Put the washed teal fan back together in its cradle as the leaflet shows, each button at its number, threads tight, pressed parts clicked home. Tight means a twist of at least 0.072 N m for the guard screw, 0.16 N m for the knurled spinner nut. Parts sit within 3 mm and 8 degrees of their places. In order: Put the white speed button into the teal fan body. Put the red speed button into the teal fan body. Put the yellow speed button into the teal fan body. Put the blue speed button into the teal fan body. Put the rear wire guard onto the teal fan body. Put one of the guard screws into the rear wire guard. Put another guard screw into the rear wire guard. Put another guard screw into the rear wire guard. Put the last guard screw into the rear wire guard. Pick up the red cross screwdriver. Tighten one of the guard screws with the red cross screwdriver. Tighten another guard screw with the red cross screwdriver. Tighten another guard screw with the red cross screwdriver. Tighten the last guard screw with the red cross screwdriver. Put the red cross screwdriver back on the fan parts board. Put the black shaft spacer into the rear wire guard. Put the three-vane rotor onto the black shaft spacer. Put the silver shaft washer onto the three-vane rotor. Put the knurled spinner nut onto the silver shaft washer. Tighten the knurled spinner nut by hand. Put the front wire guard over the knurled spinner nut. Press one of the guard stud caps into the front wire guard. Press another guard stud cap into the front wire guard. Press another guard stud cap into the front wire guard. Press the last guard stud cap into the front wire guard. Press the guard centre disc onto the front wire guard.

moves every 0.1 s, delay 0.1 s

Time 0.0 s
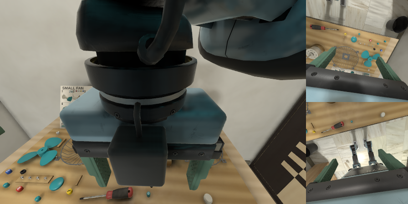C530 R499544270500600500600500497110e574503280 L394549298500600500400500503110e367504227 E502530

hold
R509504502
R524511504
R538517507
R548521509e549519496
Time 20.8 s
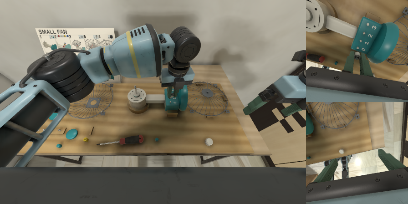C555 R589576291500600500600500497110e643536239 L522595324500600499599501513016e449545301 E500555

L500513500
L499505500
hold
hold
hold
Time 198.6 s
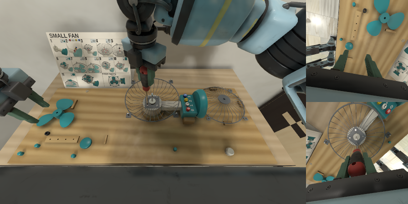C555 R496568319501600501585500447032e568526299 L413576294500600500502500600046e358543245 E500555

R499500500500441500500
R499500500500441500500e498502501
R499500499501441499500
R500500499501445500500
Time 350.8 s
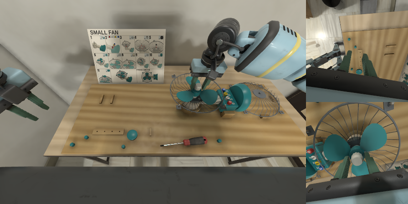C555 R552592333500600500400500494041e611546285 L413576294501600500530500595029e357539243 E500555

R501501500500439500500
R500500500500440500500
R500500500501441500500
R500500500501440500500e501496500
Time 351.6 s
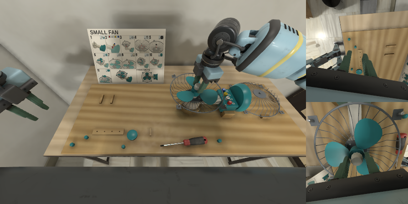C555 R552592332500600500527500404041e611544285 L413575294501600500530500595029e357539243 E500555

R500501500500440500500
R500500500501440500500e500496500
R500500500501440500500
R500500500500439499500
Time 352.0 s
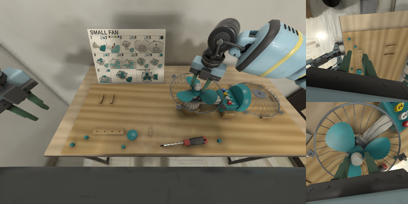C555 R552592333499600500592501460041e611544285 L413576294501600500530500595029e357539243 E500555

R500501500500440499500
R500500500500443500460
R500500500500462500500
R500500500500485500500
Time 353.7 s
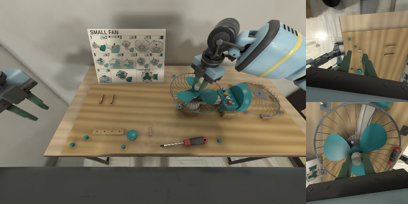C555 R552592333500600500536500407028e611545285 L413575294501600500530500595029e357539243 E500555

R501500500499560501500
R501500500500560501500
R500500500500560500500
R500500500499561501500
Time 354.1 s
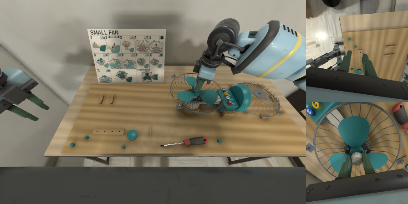C555 R552592333500600500461500408028e611545285 L413576294501600500530500595029e357539243 E500555

R500500500499560501500
R500500499499560501500e500500500
R500500499499560501500
R500500500499560501500
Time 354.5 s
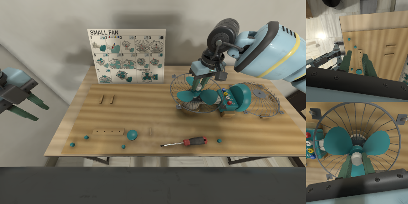C555 R552592333501600501401501484028e611546285 L413576294501600500530500595029e357539243 E500555

R500500500499560501500
R500500500500560501500
R500500500500561501500e500500500
R500500500500560502500
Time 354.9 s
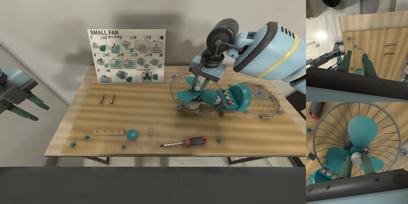C555 R552592333501600500425501566028e610547285 L413576294501600500530500595029e357539243 E500555

R500500500500560502500
R500500500500556501500
R500500500500536501500
hold
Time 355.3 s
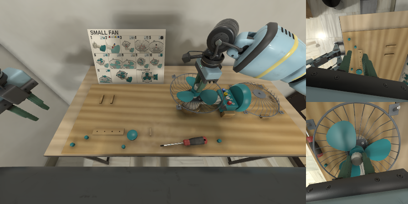C555 R552592333501600500493500600028e610548285 L413576294501600500530500595029e357539243 E500555

hold
hold
R500500500500500500513
hold
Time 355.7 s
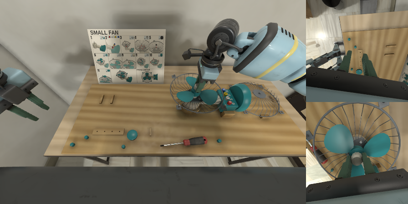C555 R552592333500600500514500599028e610548285 L413576294501600500530500595029e357539243 E500555

hold
hold
R500500500500487501500
R500499500501463500500
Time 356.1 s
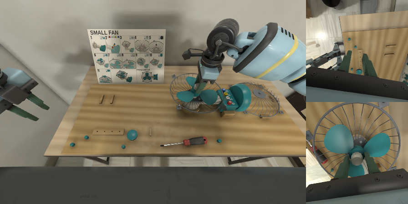C555 R552592333501600500514500599041e610548285 L413576294501600500530500595029e357539243 E500555

R500499500501446500500e501495500
R500499500500441500500
R500500501500440500500
R499500500501440500500
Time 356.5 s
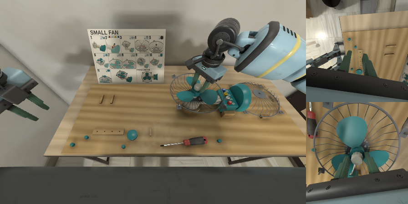C555 R552592333500600500439500579041e611547285 L413576294501600500530500595029e357539243 E500555

R499500500501440500500
R500500500501440499500
R500500500501440499500e501495500
R500500500500440500500
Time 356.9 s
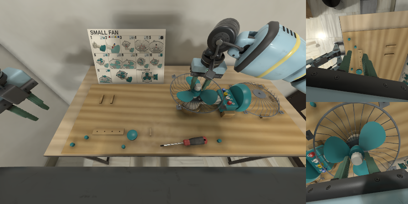C555 R552592333500600500401500514041e611547285 L413576294501600500530500595029e357539243 E500555

R500500500500439500500
R500500500500440500500
R500500500500440500500
R500500500501440500500
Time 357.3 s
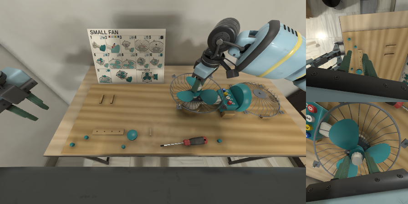C555 R552592333500600500427500432041e611545285 L413575294501600500530500595029e357539243 E500555

R500500500501440500500e500496500
R500500500500440500500
R500499500500440500500
R500500500501440500500
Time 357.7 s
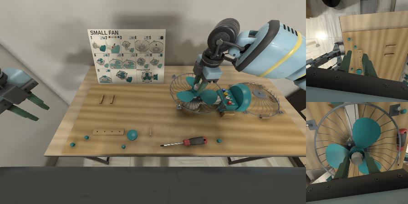C555 R552592333500600500507500400041e611545285 L413576294501600500530500595029e357539243 E500555

R500500500501440500500
R500500500500440499500
R500500500500440499500e499497501
R500500500501440500500
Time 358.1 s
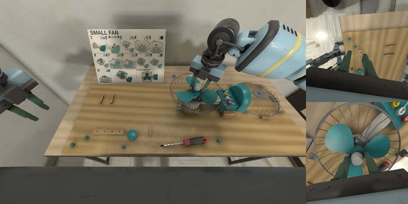C555 R552592333500600500582500443041e611545285 L413576294501600500530500595029e357539243 E500555

R500500500501440500500
R500500500500440500500
R500500500500453500460
R500500500500477500500
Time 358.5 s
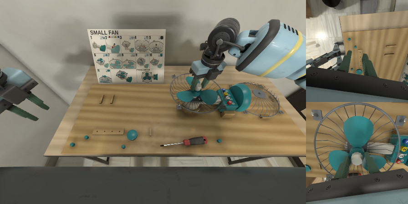C555 R552592333500600500593500536039e611544285 L413576294501600500530500595029e357539243 E500555

hold
hold
R500500500500500500500
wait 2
R500500500500524500500e499497501
R500500500500549500500
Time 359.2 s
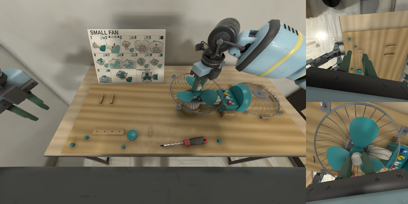C555 R552592333500600500588501547028e611544285 L413576294501600500530500595029e357539243 E500555

R500500500499560500500
R500500500499560500500
R500501500499560500500
R500501500499560500500e500499500
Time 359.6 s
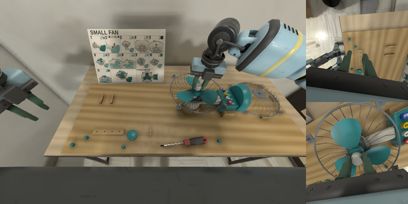C555 R552592333500600500598500480028e611544285 L413576294501600500530500595029e357539243 E500555

R500501500499560501500
R500501500499560501500
R500501500499561501500
R500500500499560501500
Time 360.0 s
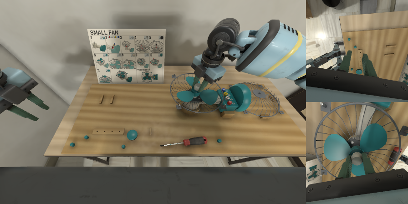C555 R552592333500600500536500407028e611544285 L413576294501600500530500595029e357539243 E500555

R500500500500560501500
R500501500500560501500e500499500
R500500500499560501500
R500500500499560501500
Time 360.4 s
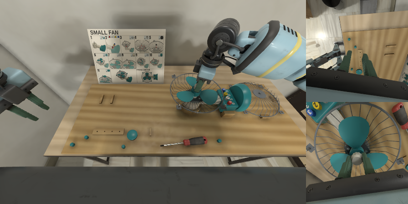C555 R552592333500600501451501413028e611545285 L413576294501600500530500595029e357539243 E500555

R500501500499560501500
R500501500500560501500
R500501500500560501500
R500501500500560501500
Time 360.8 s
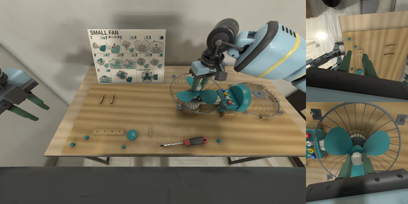C555 R552592333501600500401501483028e611546285 L413576294501600500530500595029e357539243 E500555

R500500500500561502500e502499499
R500500500500561502500
R500501501500560501500
R500501501500560501500
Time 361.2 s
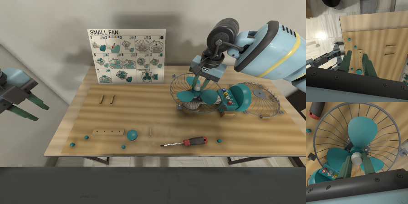C555 R552592332501600500425501566028e611546285 L413576294501600500530500595029e357539243 E500555

R500500500500560501500
R500500500500556501500
R500500500500536501500
hold
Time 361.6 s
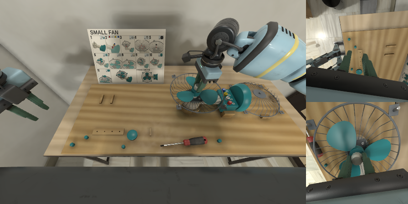C555 R552592332501600499502501600028e610548285 L413576294501600500530500595029e357539243 E500555

R500500500500502500500
hold
hold
R500500500500500500513
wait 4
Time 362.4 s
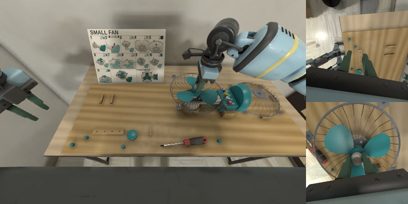C555 R552592333501600499514500599028e610548285 L413576294501600500530500595029e357539243 E500555

hold
hold
hold
R500500500500496500500
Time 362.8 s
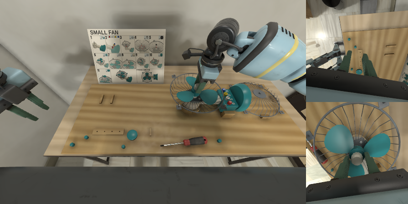C555 R552592333501600499514500599041e610548285 L413576294501600500530500595029e357539243 E500555

R500500500501475500500
R500499500501453500500
R501499500500443500500e501495500
R500500500500441500500
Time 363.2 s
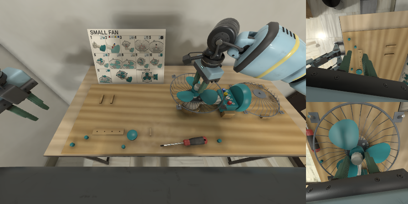C555 R552592333500600500478500598041e611548285 L413576294501600500530500595029e357539243 E500555

R500500501501440500500
R500500500501440500500
R500500500500440500500
R500500500500440499500e500496500
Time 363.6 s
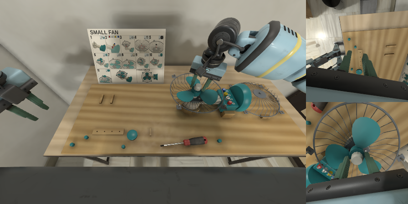C555 R552592333500600500411500545041e611546285 L413575294501600500530500595029e357539243 E500555

R500500500501440500500
R499500500501440500500
R500501500500440500500
R500500500500440500500
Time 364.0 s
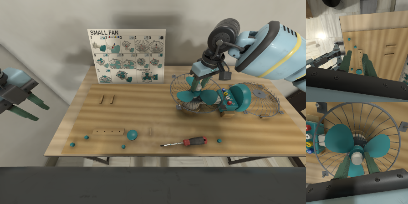C555 R552592333500600500409500459041e611546285 L413576294501600500530500595029e357539243 E500555

R500500500501440500500
R500500500501440500500e501495500
R500500500500440499500
R500499500500440499500
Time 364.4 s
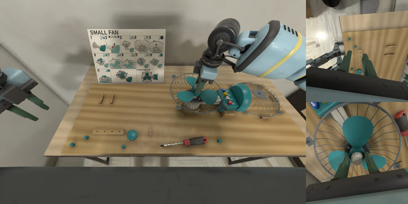C555 R552592333500600500474500403041e611545285 L413576294501600500530500595029e357539243 E500555

R500500500501440500500
R500500500501440500500
R500500500500440500500
R500500500500439500500
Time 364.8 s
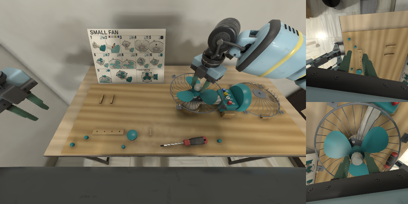C555 R552592333500600500567500426041e611544284 L413575294501600500530500595029e357539243 E500555

R500500500500440500500e500496500
R500500500501440499500
R500500500501440499500
R500501500500444500460
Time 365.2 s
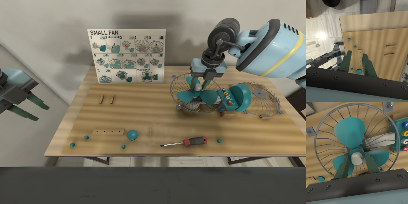C555 R552592333500600500600500495041e611544285 L413576294501600500530500595029e357539243 E500555

R500500500500465500500
R500500500500487500500
hold
hold
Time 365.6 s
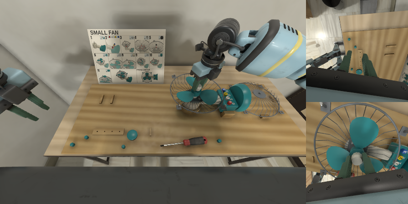C555 R552592333500600500588500547029e611544285 L413576294501600500530500595029e357539243 E500555

hold
R500500500500525500500
R500500500500549500500
R500500500499559500500e500498500
R500500500499560500500
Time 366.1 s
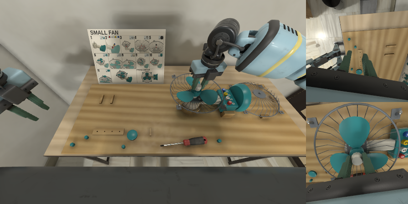C555 R552592333500600500599500513029e611544285 L413576294501600500530500595029e357539243 E500555

R500500499499560500500
R500500499499560501500
R500500500499560501500
R499500500499561501500
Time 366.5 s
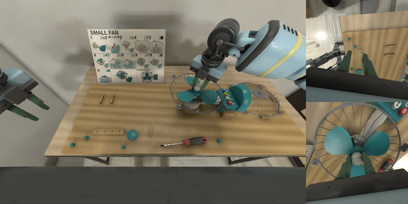C555 R552592333500600500565500424029e611544285 L413576294501600500530500595029e357539243 E500555

R499500500500560500500
R499500500500560500500e499499501
R499500500500560501500
R499500500500560501500
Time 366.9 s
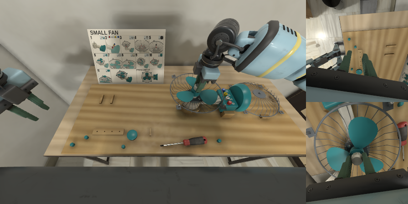C555 R552592333500600500482500402029e611545285 L413576294501600500530500595029e357539243 E500555

R499500500499560501500
R499500501500561501500
R499500500500561501500e500500500
R500500500500560501500
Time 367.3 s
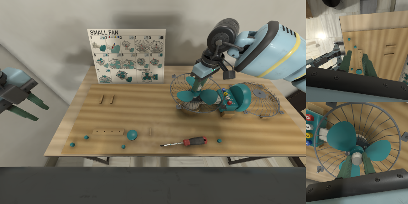C555 R552592333501600500418501443029e611546285 L413576294501600500530500595029e357539243 E500555

R500500501500560501500
R500500501500560501500
R500500501500560501500
R500500500500560501500e503500498
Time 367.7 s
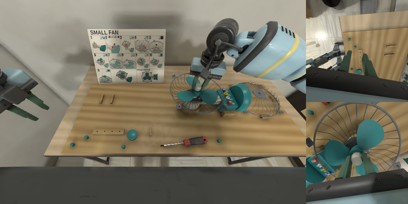C555 R552592333501600500408501538029e611546285 L413576294501600500530500595029e357539243 E500555

R500500500500560501500
R500500501500560501500
R501500501500560501500
R501500500501556501500
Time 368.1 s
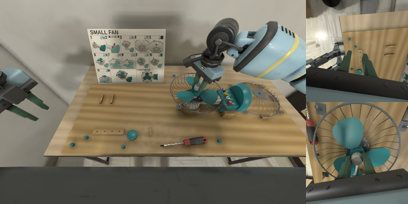C555 R552592333501600499472501596029e610547285 L413575294501600500530500595029e357539243 E500555

R501500500500536500500
R501500500500513500500
hold
hold
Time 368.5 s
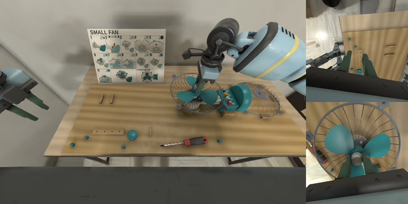C555 R552592332500600500514500599029e610548285 L413575294501600500530500595029e357539243 E500555

R501500500500500500512
hold
hold
hold
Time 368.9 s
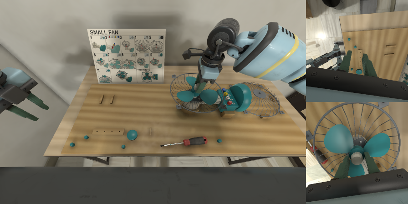C555 R552592333500600500514500599041e610548285 L413575294501600500530500595029e357539243 E500555

R499500500500486500500
R499499500501463500500
R500499500501446500500e501495500
R501500500500441500500
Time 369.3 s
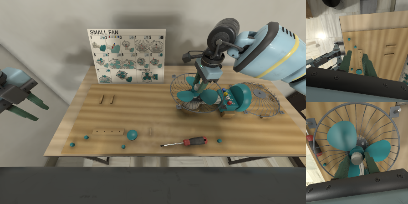C555 R552592333500600500490500599041e611548285 L413575294501600500530500595029e357539243 E500555

R500500500500440500500
R499500500501440500500
R499500500501440500500
R500500500501440500500e500497500
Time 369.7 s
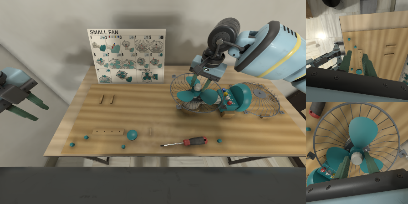C555 R552592332500600500411500546041e611546285 L413575294501600500530500595029e357539243 E500555

R500500500500440499500
R500500500500439499500
R500500500500439500500
R500500500501440500500
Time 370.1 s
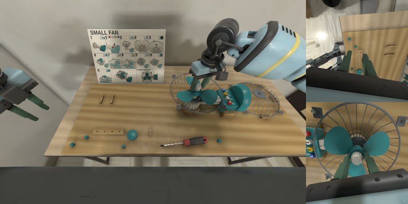C555 R552592333501600500405500470041e611546285 L413576294501600500530500595029e357539243 E500555

R501500500501440500500e502496499
R500500500500440500500
R500499500500440500500
R500500500500440500500
